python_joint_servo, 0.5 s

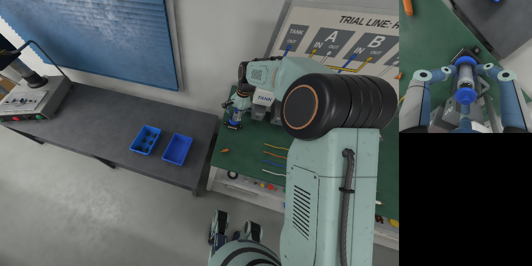R joints -19 37 74 -5 59 7, 548 194 86, 0 -1 -100, 97 25 0, 43, tips 0 -29 146, 26 14 146, -26 16 146. Torso joints 192. Base. Camera 43 232 647, 51 17 -84, 31 -95 0
arm.servo_j([-0.337, 0.649, 1.288, -0.082, 1.029, 0.124])
arm.gripper.move(0.043)
arm.move_thumb(0.000, -0.029, 0.146)
arm.move_index(0.026, 0.014, 0.146)
arm.move_middle(-0.026, 0.016, 0.146)
torso.move(0.192)
base.move(0.000, 0.000, 0.000)

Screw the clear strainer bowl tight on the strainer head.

arm.servo_j([-0.333, 0.648, 1.291, -0.074, 1.025, 1.186])
arm.gripper.move(0.028)
arm.move_thumb(0.000, -0.003, 0.134)
arm.move_index(-0.006, -0.003, 0.127)
arm.move_middle(0.005, -0.004, 0.127)
